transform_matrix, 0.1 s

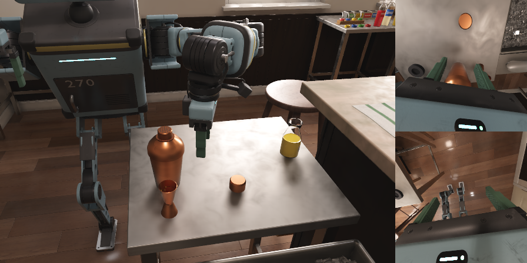R 390 -187 236, 0 0 -100, 0 -100 0, 110. L 579 288 134, 1 0 -100, 94 -34 1, 65. Base. Camera 1135 167 535, -82 16 -55, 19 98 1
right matrix: 1.000 -0.002 -0.001 0.390 -0.002 -1.000 0.001 -0.187 -0.001 -0.001 -1.000 0.236; gripper: 0.110
left matrix: 0.336 0.942 0.006 0.579 0.942 -0.336 0.000 0.288 0.002 0.006 -1.000 0.134; gripper: 0.065
base: 0.000 0.000 0.000

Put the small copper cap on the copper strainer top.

right matrix: 1.000 -0.001 0.000 0.390 -0.001 -1.000 0.001 -0.187 0.000 -0.001 -1.000 0.236
left matrix: 0.335 0.942 0.008 0.588 0.942 -0.335 0.001 0.327 0.003 0.007 -1.000 0.101
